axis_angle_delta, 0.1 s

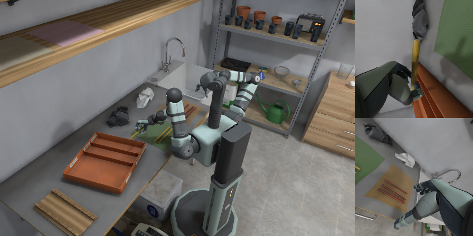R 361 -223 1104, 1 1 -100, 100 0 1, 81, tips 13 -10 103, 18 89 104, 3 90 105, -11 90 102. L 449 262 947, -7 64 -77, -94 -30 -17, 2, tips 15 -27 90, 16 -46 91, 5 -38 54, -9 -36 48. Base. Camera -611 887 2039, 58 -53 -62, -66 -75 3

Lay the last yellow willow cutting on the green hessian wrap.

right position: 0.0 0.1 0.0; rotation: -0.59 -0.80 0.05 0.1
left position: -0.3 -0.8 -0.2; rotation: -0.72 0.60 0.34 0.2; gripper: 0.0; thumb: 0.0 -0.3 -0.1; index: 0.0 0.4 -0.2; middle: 0.0 0.0 0.0; ring: 0.0 0.0 0.0
